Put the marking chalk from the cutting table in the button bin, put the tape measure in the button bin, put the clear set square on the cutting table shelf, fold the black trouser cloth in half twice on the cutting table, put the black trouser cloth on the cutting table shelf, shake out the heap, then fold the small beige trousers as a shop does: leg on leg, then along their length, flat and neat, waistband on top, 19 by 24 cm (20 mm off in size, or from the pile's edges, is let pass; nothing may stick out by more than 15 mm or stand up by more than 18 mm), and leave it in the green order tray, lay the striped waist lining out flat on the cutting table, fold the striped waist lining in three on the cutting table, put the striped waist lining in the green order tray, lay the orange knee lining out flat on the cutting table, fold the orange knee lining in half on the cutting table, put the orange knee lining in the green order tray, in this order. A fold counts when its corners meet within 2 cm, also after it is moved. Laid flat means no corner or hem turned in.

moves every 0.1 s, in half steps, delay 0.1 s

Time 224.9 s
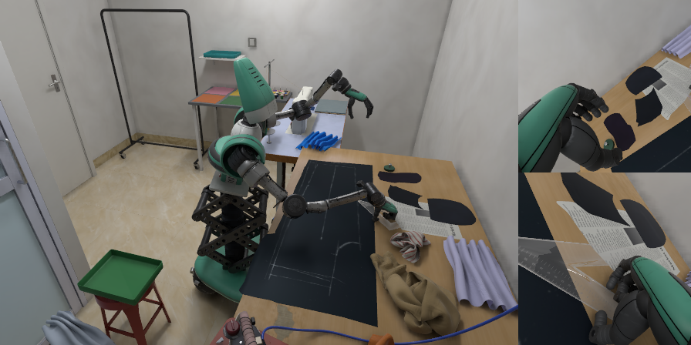C530 R637733536500600500594500534021t517521606i517570607m506544572r490540564l479539558e532694514 L619635617519598492409521536057t515490624i521418626m504417625r487417621l472415609e557652683

Ri500495499m500500497r500500497l500500498
Rm500500497l500500498
Rm500500497r500500497l500500498
Rt500503499m501500497r500500497l501501498
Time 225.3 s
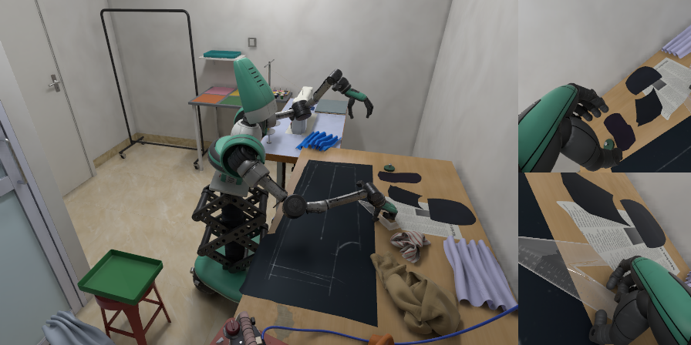C530 R636733536500600500594500534020t517522606i517570607m506544569r490540561l479539555e532694513 L619635617519598492409521536057t515490624i521418626m504417625r487417621l472415609e557652683

R500500500
R500496500m500500497r500501498l500501498
R500490500
R500486500
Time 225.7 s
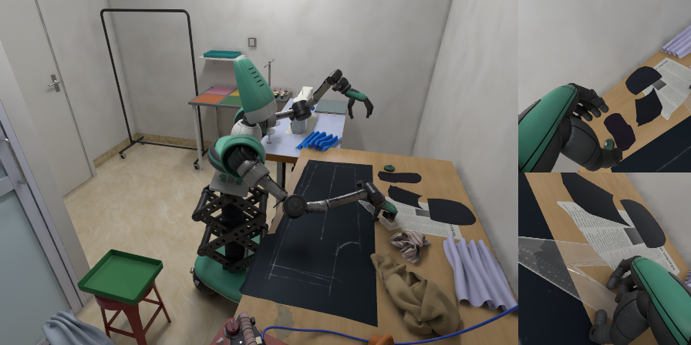C530 R636733536500600500594500534020t517522606i517570608m506544566r490540558l479540553e532694513 L619635617519598493409521536057t515490624i521418626m504417625r487417621l472415609e557652683

R500484500m500501499r499501499l500501499
R500486500 L498498500
R500488500
hold
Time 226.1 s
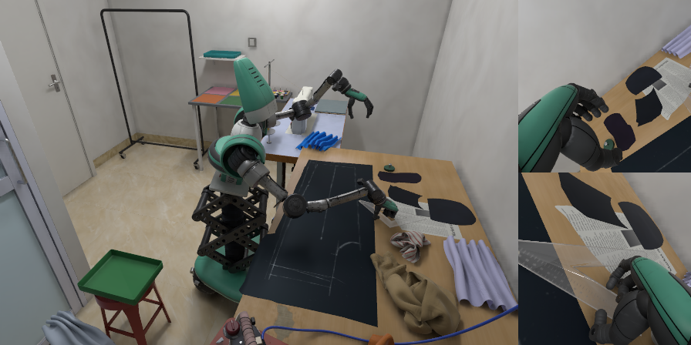C530 R636730536500600500594500534020t517523606i517570608m506545564r490541557l478541552e533694513 L619635617519598493409521536057t515490624i521418626m504417625r487417621l472415609e557652683

hold
hold
R498496500
R498492500
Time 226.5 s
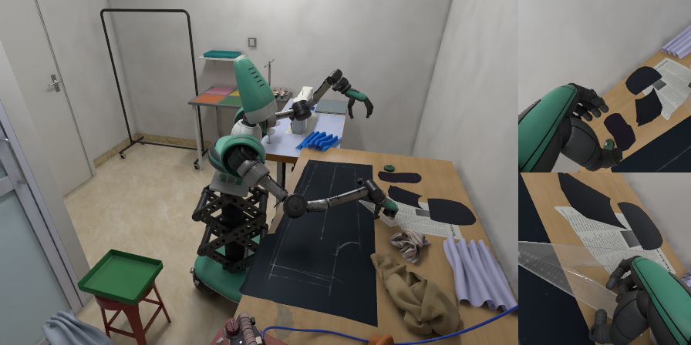C530 R637729536500600500594500534020t517523606i517571608m506545564r490542557l478541552e533693513 L619635617519598493409521536057t515490624i521418626m504417625r487417621l472415609e557652683

R496486500
R496482500
R496480500
R498480500
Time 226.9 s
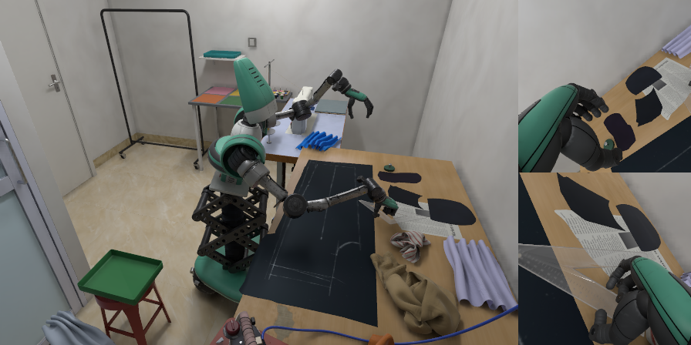C530 R636727536500600500594500534020t517523606i517571608m506545564r490542557l478541552e532693512 L619635617519598493409521536057t515490624i521418626m504417625r487417621l472415609e557652683

R496480500t499502500i501494498r500501500
R496482500
R496482498
R496482498
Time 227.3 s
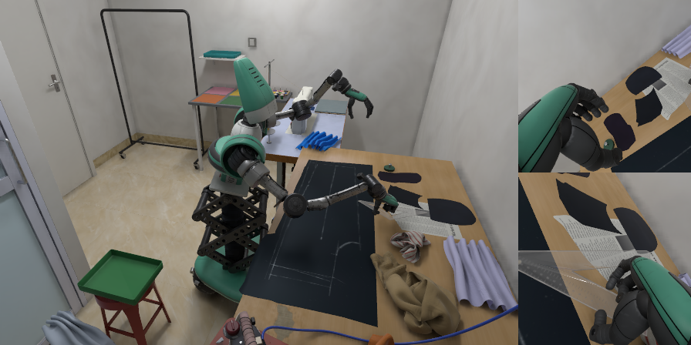C530 R635723536500600500594500534020t517522607i517570608m506545564r490542557l478541552e533692512 L619635617519598493409521536057t515490624i521418626m504417625r487417621l472415609e557652683

R494482501
R492484501
R488488499
R484492500500502500500
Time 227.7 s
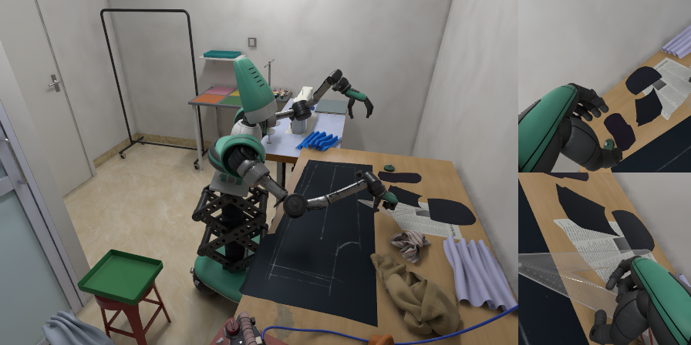C530 R634719536500600500594500534020t517522607i517570608m506545564r490542557l478541552e532691511 L619635617519598492409521536057t515490624i521418626m504417625r487417621l472415609e557652683

R482494502
R482494500
R482494500500502500500
R482494500
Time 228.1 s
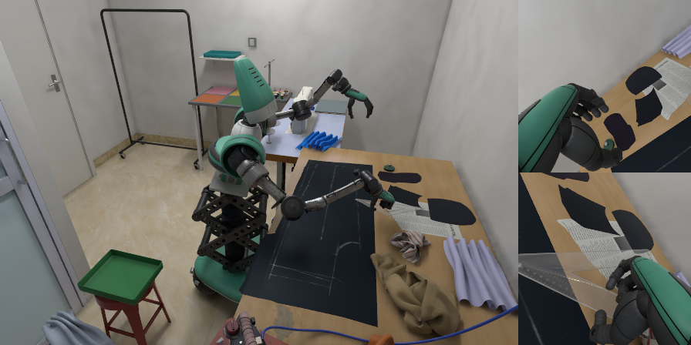C530 R631718536500600500594500533020t517522607i517570608m506545564r490542557l478541552e530692508 L619635617519598492409521536057t515490624i521418626m504417625r487417621l472415609e557652683

R482494500
R482494500
R482496502500502500500
R482496500
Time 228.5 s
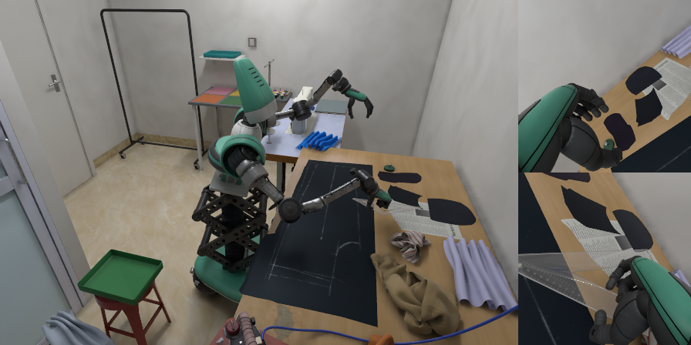C530 R627717537500600500595500532020t517522607i517570608m506545564r490542557l478541552e527693506 L619635617519598492409521536057t515490624i521418626m504417625r487417621l472415609e557652683

R484494500
R482494500502502500500e488496485
R482494500
R482494500
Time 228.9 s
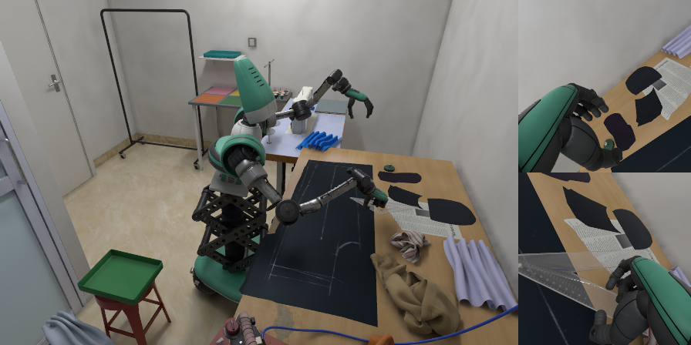C530 R623716536500600500595500530020t517522607i517570608m506545564r490542557l478541552e524694504 L619635617519598492409521536057t515490624i521418626m504417625r487417621l472415609e557652683

R482494502
R482494500500502502500
R482494500
R482494500500502500500
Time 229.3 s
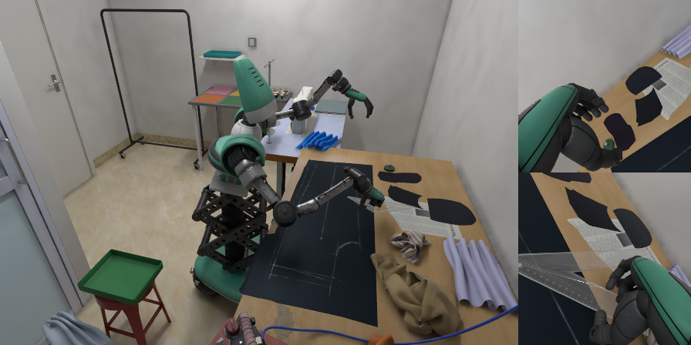C530 R619715537500600500596500529020t517522607i517570608m506545564r490542557l478541552e522694501 L619635617519598493409521536057t515490624i521418626m504417625r487417621l472415609e557652683

R486494501
R490496499
hold
hold
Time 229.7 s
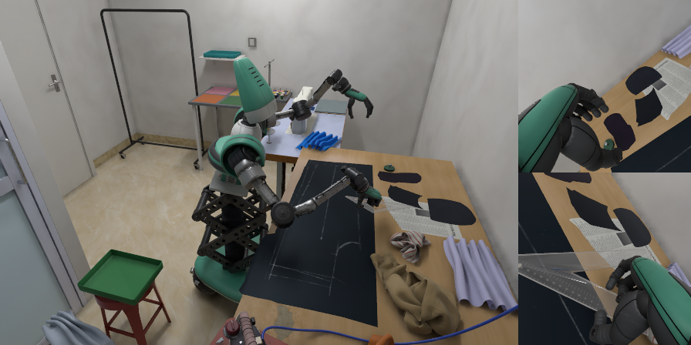C530 R617714537500600500596500529020t517522607i517570608m506545564r490542557l478541552e520694500 L619635617519598493409521536057t515490624i521418626m504417625r487417621l472415609e557652683

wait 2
B499500499
B492503495
B479507486
B465512475
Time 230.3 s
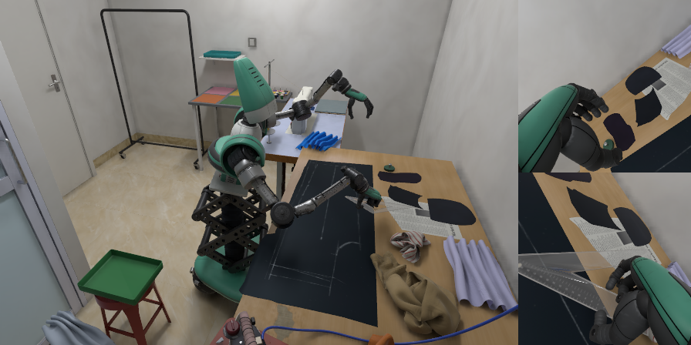C530 R616715536500600500596500528020t517522607i517570608m506545564r490542557l478541552e518694500 L619635617519598493409520536057t515490624i521418626m504417625r487417621l472415609e557652683

B454516466
B447519461
B444520460
R500500502 B446519461
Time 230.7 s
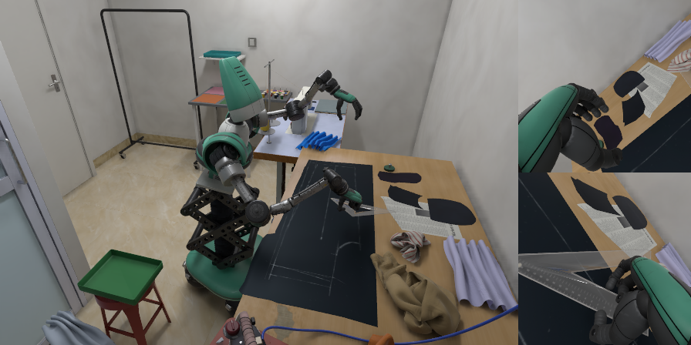C530 R595715532500600500598500521020t517522607i517570608m506545564r490542557l478541552e491694504 L604635612518598491412521543057t515490624i521418626m504417625r487417621l472415609e546652682

Rt498503498 B452517464
B461514471
B474509481
B488504491
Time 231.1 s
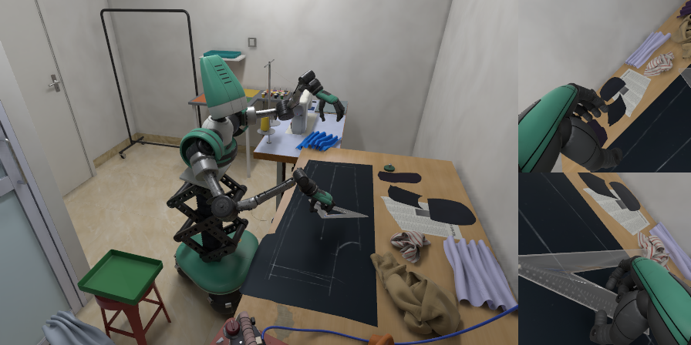C530 R564714528500600500600500510020t516522607i517570608m506545564r490542557l478541552e460694511 L582634607518598489418521552057t515490624i521418626m504417625r487417621l472415609e534652683

hold
hold
hold
hold
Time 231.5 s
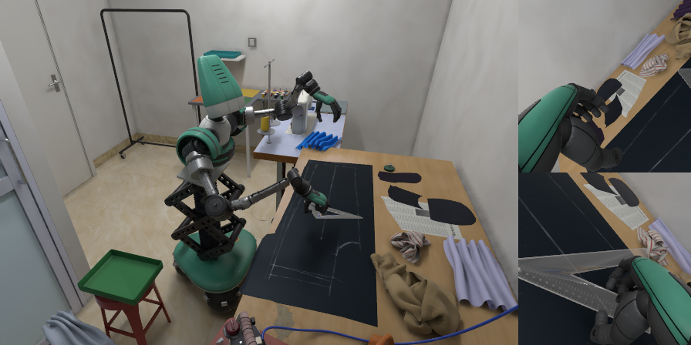C530 R559715527500600500600500507020t515522607i517570608m506545564r490542557l478541552e456694512 L579635606517598489419521554057t515490624i521418626m504417625r487417621l472415609e532652683

hold
hold
hold
hold
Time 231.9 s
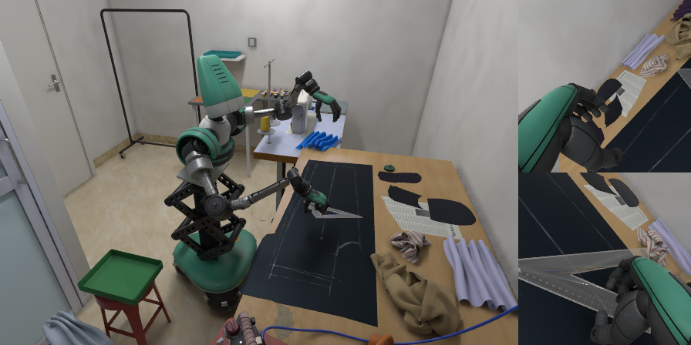C530 R558714528500600500600500507020t515522607i517570608m506545564r490542557l478541552e456694512 L578635606517598488419521555057t515490624i521418626m504417625r487417621l472415609e532652683

Rt500502499
hold
R494498499500498500500
R483498496500496500500
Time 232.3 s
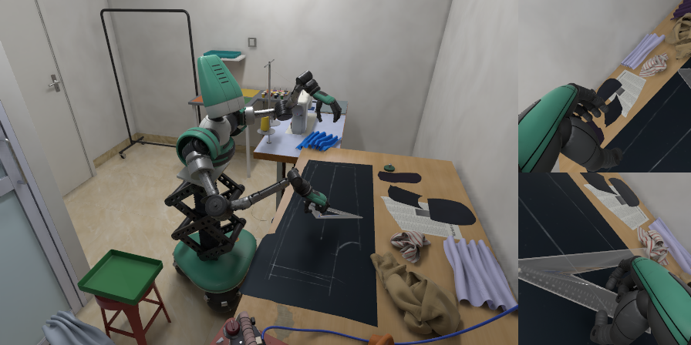C530 R558715528500600500600500507020t516522607i517570608m506545564r490542557l478541552e456694512 L578635606517598489419521555057t515490624i521418626m504417625r487417621l472415609e532652683

R471496491500492500500
R456494485500486500500
R448494481500482500500
R444494482500482500500
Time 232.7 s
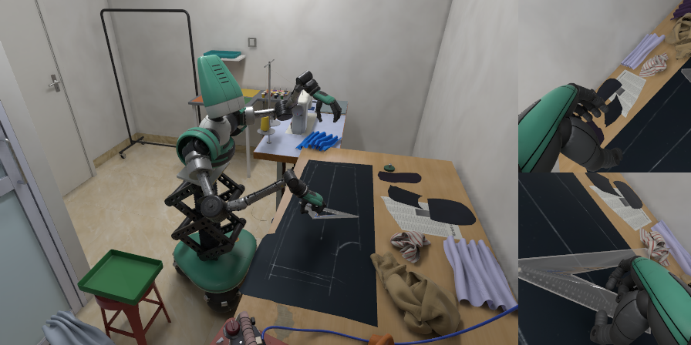C530 R553714526500600500599500514020t516522607i517570608m506545564r490542557l478541552e450694510 L578635606517598488419521555057t515490624i521418626m504417625r487417621l472415609e532652683

R446494482500484500500
R446494482500484500500
R446494482500482500500
R446494482500482500500
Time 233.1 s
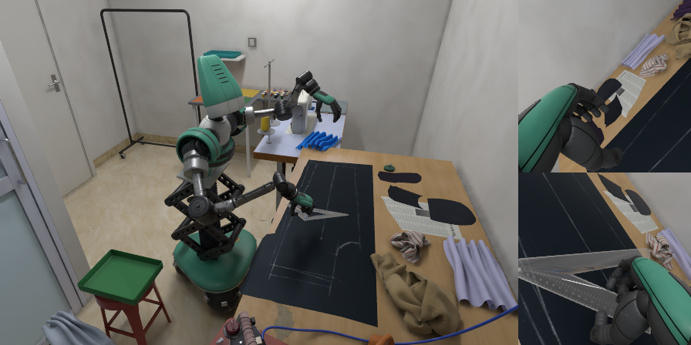C530 R541713522500600500597500526020t516522607i517570608m506545564r490542557l478541552e439692505 L578635606517598488419521555057t515490624i521418626m504417625r487417621l472415609e532652683

R446496482500484500500
R444496482500484502500
R444494484500482502500
R446494482500482500500
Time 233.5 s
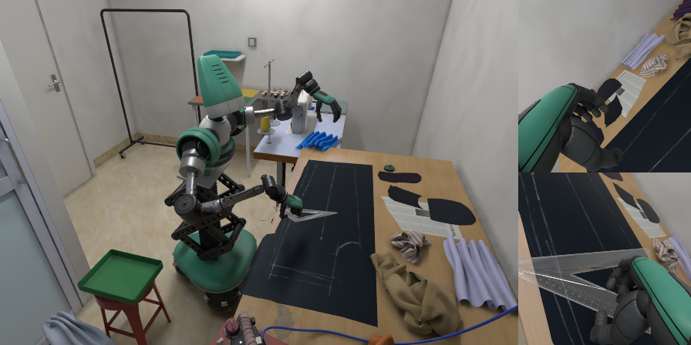C530 R531712519501600500593499536020t516522607i517570608m506545564r490542557l478541552e427687502 L578635606517598488419521555057t515490624i521418626m504417625r487417621l472415609e532652683

R446496482500484500500
R446496482500484502500
R446494484500482502500e453468497
R446494484500482502500
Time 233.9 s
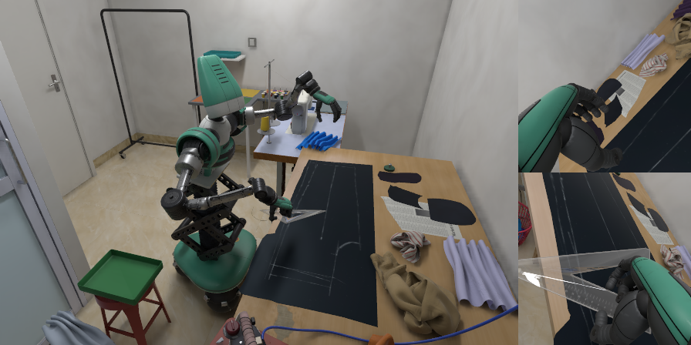C530 R517711515501600500587500549020t516522607i517570608m506545564r490542557l478541552e416680500 L578635606517598488419521555057t515490624i521418626m504417625r487417621l472415609e532652683

R446496484500484500500
R444500484500484500500
R442502484500486502500
R442502484500488502500
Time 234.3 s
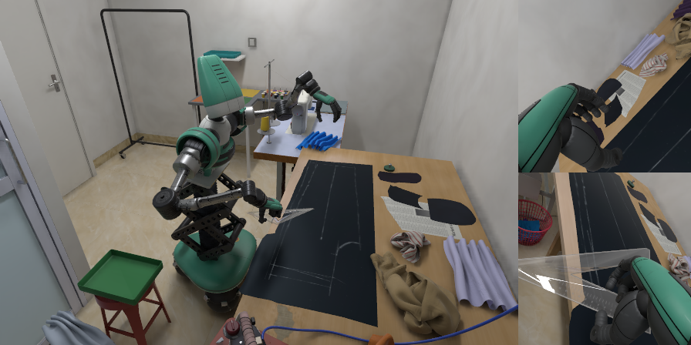C530 R506710511501600500580499560020t516522607i517570608m506545564r490542557l478541552e408683503 L578635606517598488419521555057t515490624i521418626m504417625r487417621l472415609e532652683

R444504484500488502500
R444504484500486502500
R442504486500486502500
R442504486500488502500t501502499
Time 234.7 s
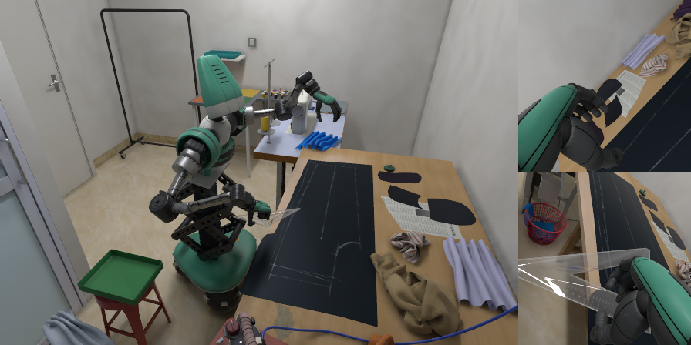C530 R494711508501600500574499567020t516522607i517570608m506545564r490542557l478541552e402690508 L578635606517598488419521555057t515490624i521418626m504417625r487417621l472415609e532652683

R444504486498488502500
R444504486498486502500
R444506486500486502500
R444506486500488502500e478508518
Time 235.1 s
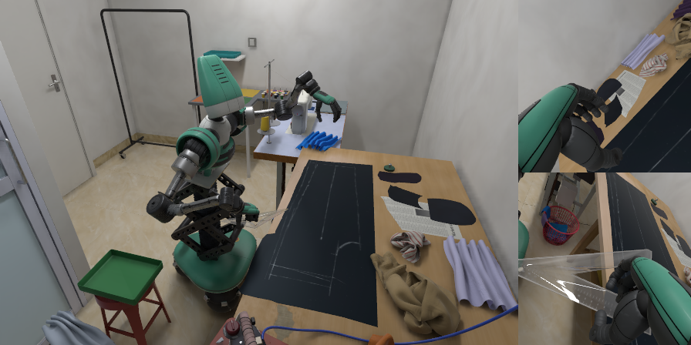C530 R482712505501600499567500574020t517522607i517570608m506545564r490542557l478541552e397695513 L578635606517598488419521555057t515490624i521418626m504417625r487417621l472415609e532652683

R444504486500488502500e473500515
R444504488500486502500e469492513
R446508488500488502500e467486514
R449518489500490502500e463482516
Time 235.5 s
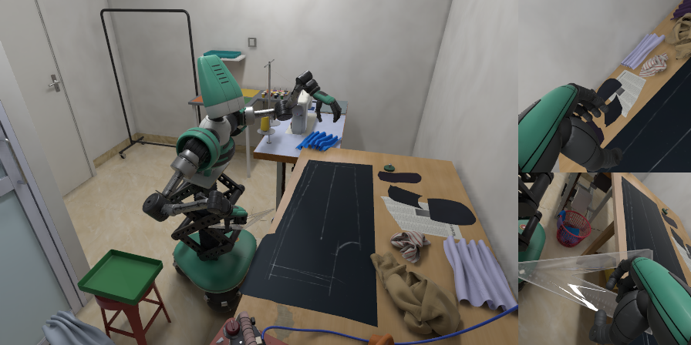C530 R470713502501600500559500580020t517522607i517570608m506545564r490542557l478541552e391696517 L578635606517598489419521555057t515490624i521418626m504417625r487417621l472415609e532652683

R451526493500490502500e462484518
R451530495500490502500e462482518
R451530493500492500500e462480520
R451528493500492500500e466476518
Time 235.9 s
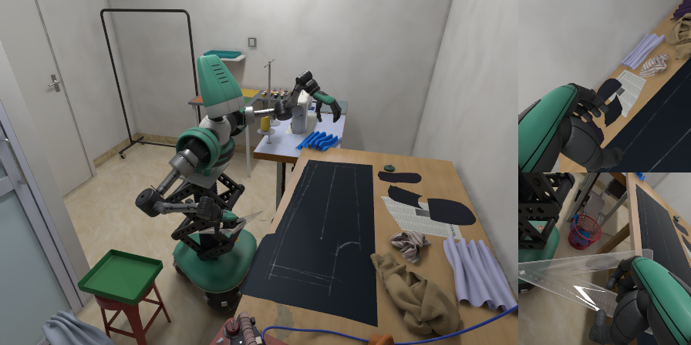C530 R460717501500600500554500584020t517522607i517570608m506545564r490542557l478541552e383692521 L578635606517598489419521555057t515490624i521418626m504417625r487417621l472415609e532652683

R459532494500492502500e471480515
R474542497e483492512
R490550497500498500500
R498554498
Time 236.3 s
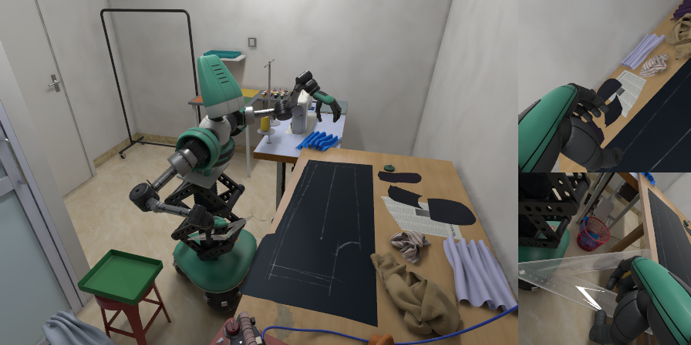C530 R451725500500600500549500587020t517522607i517570608m506545564r490542557l478541552e377689525 L578635606517598488419521555057t515490624i521418626m504417625r487417621l472415609e532652683

R500556500
R500556502
R500556500
R500554500
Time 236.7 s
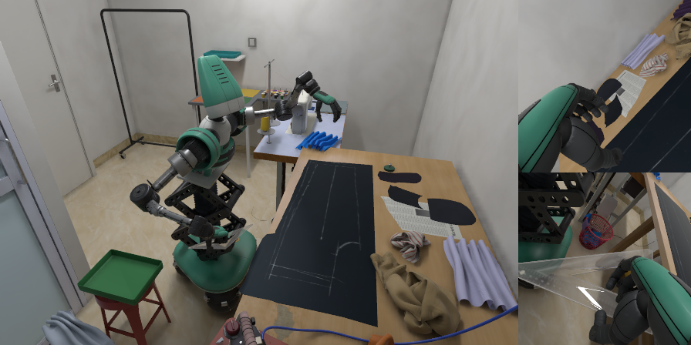C530 R450737500500600500549500587020t517522607i517570608m506545564r490542557l478541552e377691527 L578635606517598489419521555057t515490624i521418626m504417625r487417621l472415609e532652683

R500556500
R500556500e504504500
R500556500
R500554500
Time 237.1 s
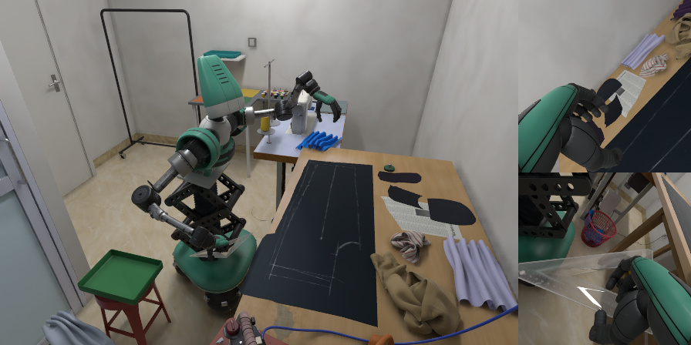C530 R450750500500600500549500587020t517522607i517570608m506545564r490542557l478541552e378692527 L578635606517598489419521555057t515490624i521418626m504417625r487417621l472415609e532652683

R500556500
R500556500
R500550500
R500538500
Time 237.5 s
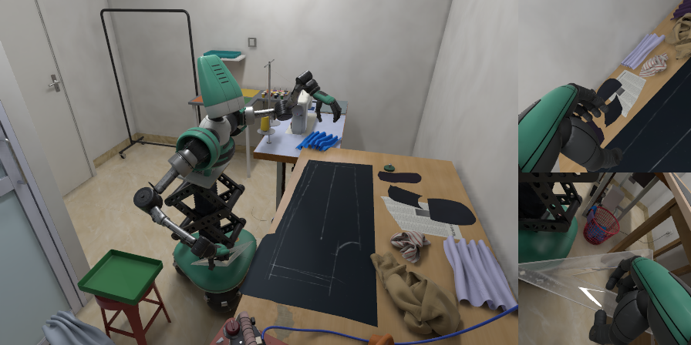C530 R450762500500600500549500587020t517522607i517570608m506545564r490542557l478541552e380695527 L578635606517598489419521555057t515490624i521418626m504417625r487417621l472415609e532652683

R500524500t498502499
R500510502
R498502500
hold
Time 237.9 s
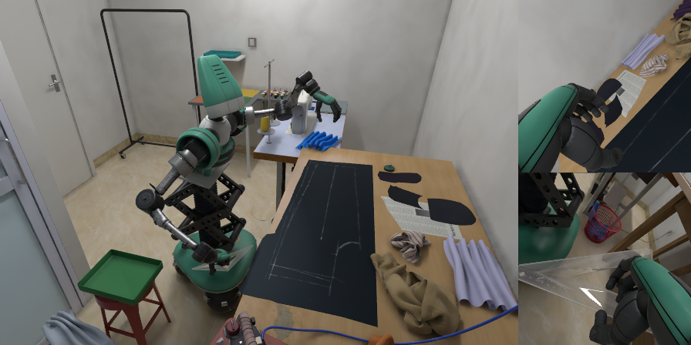C530 R451768500500600500549500587020t516522607i517570608m506545564r490542557l478541552e381697527 L578635606517598489419521555057t515490624i521418626m504417625r487417621l472415609e532652683

hold
R500502500 L500504500
R500510500e502514504 L502514500e505520491
R498522500e505532508 L504526500e510540485
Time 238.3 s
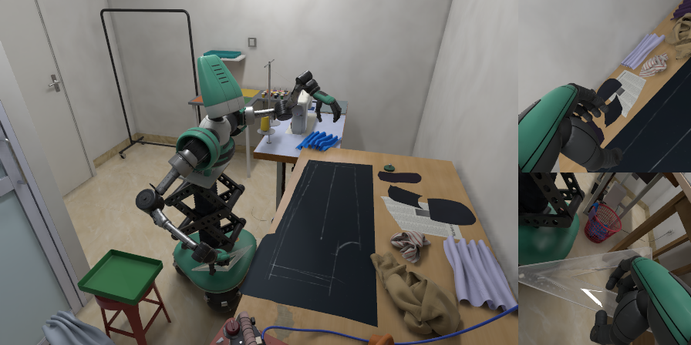C530 R450768500500600500549500587020t516522607i517570608m506545564r490542557l478541552e381697527 L578635606517598489419521555057t515490624i521418626m504417625r487417621l472415609e532652683

R498536500500500502500e505546510 L504542498500500502500e516556482
R500546500e507554509 L504550498e518562484
R500554500e509558509 L504556500e519570486
R500550502e509554509 L502552502e519566488
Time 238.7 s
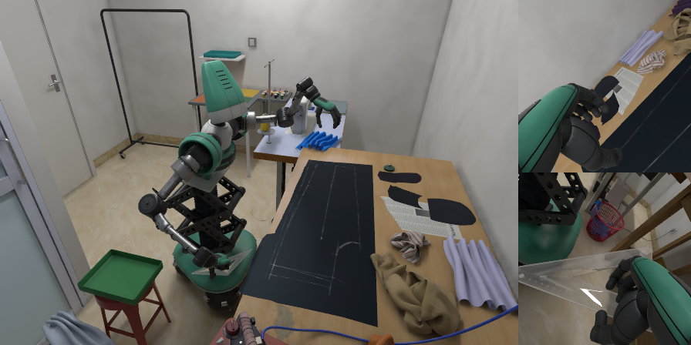C530 R450776500499600500549500587020t516522607i517570608m506545564r490542557l478541552e382705529 L579644606516598489419520555057t515490624i521418626m504417625r487417621l472415609e535663681

R500542502500500500500e507548507 L500544500500500502500e519558488
R500540500e507546505 L500540500e519552486
R498540500e507546505 L500538500e519552486
R500540500e507546505 L500540500e519552488
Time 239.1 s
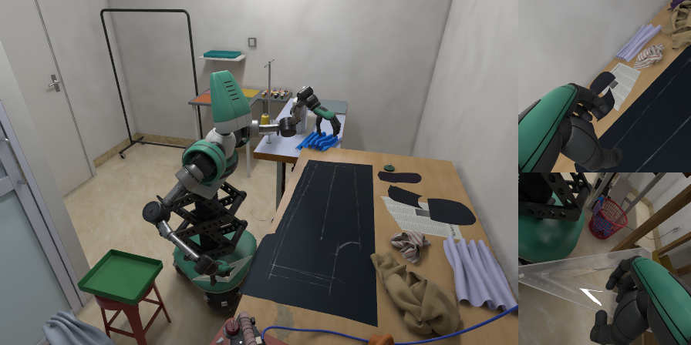C530 R450785500499600500549500587020t516522607i517570608m506545564r490542557l478541552e384716530 L579653606516598489418519554057t515490624i521418626m504417625r487417621l472415609e539677678

R500536500500500502500e507546505 L500538500e519550488
R500538500e507546505 L500540500e519552488
R500540500e507544505 L498538500e521552486
R500540500e505546508 L498538500e521552486
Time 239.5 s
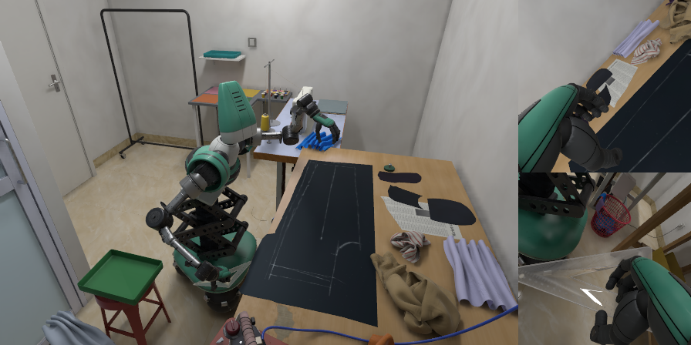C530 R450795500498600500549501587020t516522607i517570608m506545564r490542557l478541552e385726532 L579664606516598489418519554057t515490624i521418626m504417625r487417621l472415609e543688675

R500538500e505546508 L500538500e520550484
R500538500e505546508 L500536500e520550484
R500538500e507548509 L498536502e520550484
R500538500500500498500e507548509 L496536500e520548484
